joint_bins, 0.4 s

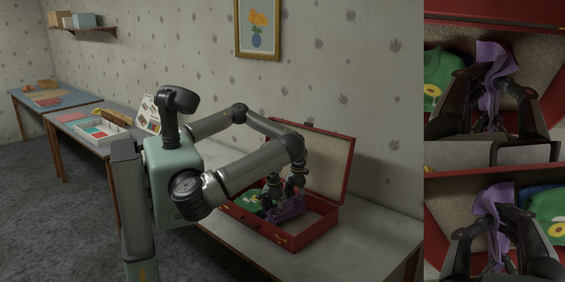R joints 110 1 -116 97 -59 15 72, 478 63 82, 3 6 -100, -41 91 4, 5, tips 0 -10 144, 23 5 145, 0 13 148, -23 8 146. L joints 108 12 -127 73 -65 28 -95, 615 124 81, -6 1 -100, 40 -91 -4, 6, tips 0 10 143, 23 -7 145, 0 -13 146, -23 -7 145. Torso joints 687. Base. Camera -84 -1147 949, 23 90 -36, 96 -27 -6

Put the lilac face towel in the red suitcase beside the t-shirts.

117 148 117 130 140 119 109 0 128 128 128 128 128 128 128 128 128 128 128 128 111 94 118 83 127 141 123 0 128 128 128 128 128 128 128 129 128 128 128 128 128 128 128 128
